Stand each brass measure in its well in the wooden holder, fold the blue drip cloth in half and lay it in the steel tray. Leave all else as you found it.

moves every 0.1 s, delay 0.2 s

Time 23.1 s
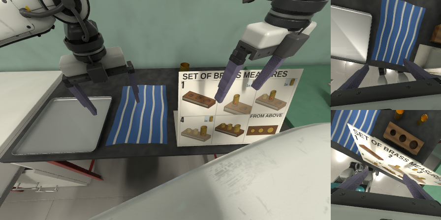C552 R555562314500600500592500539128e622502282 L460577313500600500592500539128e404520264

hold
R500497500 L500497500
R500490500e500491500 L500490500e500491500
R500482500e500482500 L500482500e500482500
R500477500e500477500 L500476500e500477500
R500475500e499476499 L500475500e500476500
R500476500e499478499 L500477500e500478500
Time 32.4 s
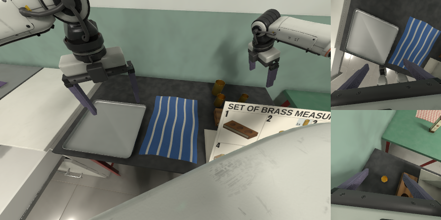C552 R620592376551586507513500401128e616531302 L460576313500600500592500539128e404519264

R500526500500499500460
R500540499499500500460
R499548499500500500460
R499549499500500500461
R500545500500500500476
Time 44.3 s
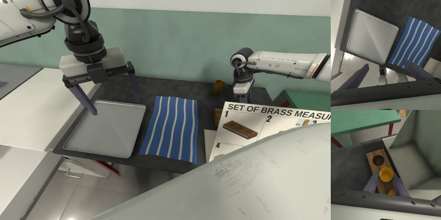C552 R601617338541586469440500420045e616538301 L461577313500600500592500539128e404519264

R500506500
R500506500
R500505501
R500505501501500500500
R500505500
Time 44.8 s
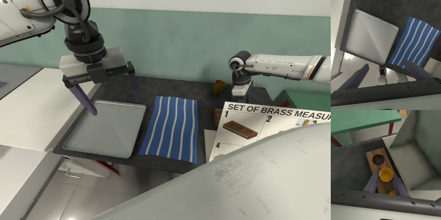C552 R601620339542586469440500420045e616539302 L461577313500600500592500539128e404519264

R500506499
R500506500
R500500500
hold
hold
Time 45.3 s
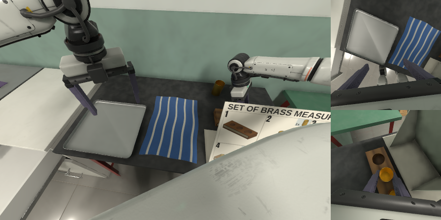C552 R601621339542586470440502420045e616539302 L461577313500600500592500539128e404519264

hold
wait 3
R500502500
R500504500
R500507500
R500509500
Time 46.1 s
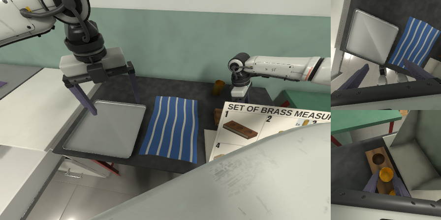C552 R601621339542586470440502420045e616539302 L461577313500600500592500539128e404519264

R501501501500500500500
hold
hold
hold
hold
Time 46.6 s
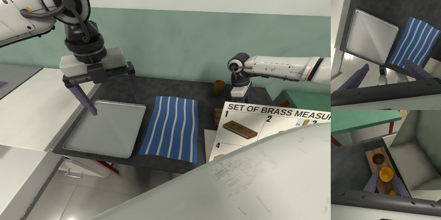C552 R601621339542586470440502420045e615539302 L461577313500600500592500539128e404519264

hold
R500500500500500501500
R499499500499500501500
R499501500
R500503500
R500506500
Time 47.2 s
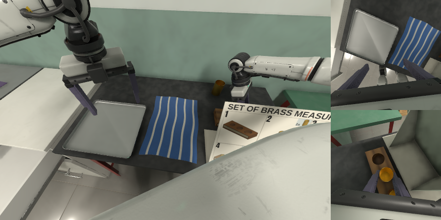C552 R601621339541586469440500420045e615539302 L461577313500600500592500539128e404519264

R500508500
R500501500
hold
hold
hold
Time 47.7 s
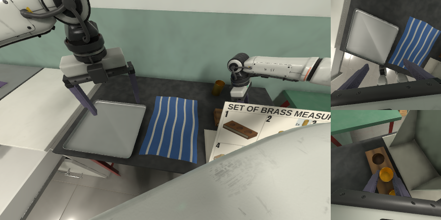C552 R601621339541586469440501420045e615539302 L461577313500600500592500539128e404519264

hold
hold
R501498499
R502495498
hold
R500498499499500500500
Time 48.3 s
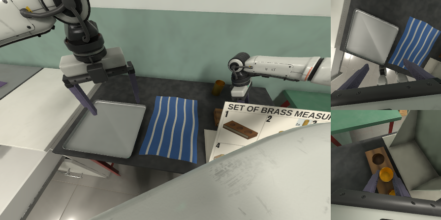C552 R601620338541586469440500420045e616539302 L461577313500600500592500539128e404519264

hold
hold
R500500500
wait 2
R500501500
R500503500
R500505500
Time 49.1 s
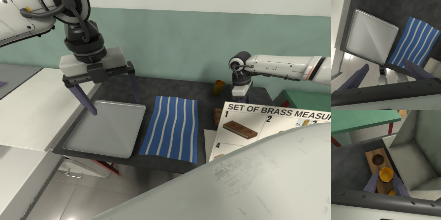C552 R601620338541585468440500420045e616539302 L461577313500600500592500539128e404519264

R500506501
R499506501
R499505500
R500505500
R500505500
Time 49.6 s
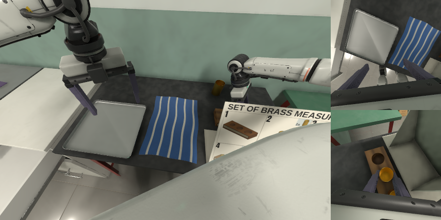C552 R601623338541585468440500420045e615540303 L461577313500600500592500539128e404519264

R500506500
R500506500
R500505500
R500505500
R500506500
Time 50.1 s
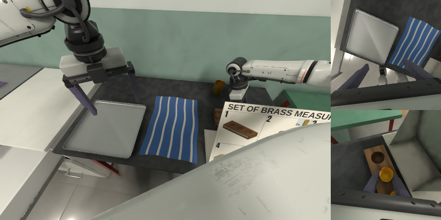C552 R601626338541585468440500420045e614541303 L461577313500600500592500539128e404519264

R500500500
hold
hold
hold
hold
